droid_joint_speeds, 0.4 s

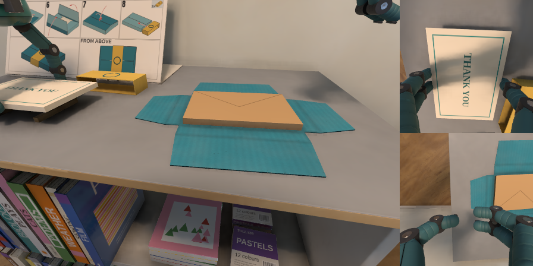R joints 117 74 -71 114 103 -88 -28, 482 -168 180, -1 8 -100, -9 99 8, 20, tips 0 -19 129, 12 18 131, -12 18 131. L joints 108 103 -85 127 -85 73 48, 415 341 91, -1 0 -100, 100 -1 -1, 105, tips 0 61 146, 12 -61 147, -12 -61 147. Torso joints 298. Base. Head 11 32. Camera 174 17 190, 84 16 -52, 19 -98 0

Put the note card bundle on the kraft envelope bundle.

[-0.01, 0.00, 0.00, 0.00, 0.00, 0.00, 0.00, 0.85, 0.000, 0.000, 0.000, 0.000, 0.000, 0.000, 0.000, 0.000, 0.000, 0.35, -0.34, -0.05, 0.01, 0.12, 0.19, 0.42, 0.28, 0.000, 0.000, 0.000, 0.000, 0.000, 0.000, 0.000, 0.000, 0.000, 0.002, 0.000, 0.000, 0.000, 0.00, 0.00]
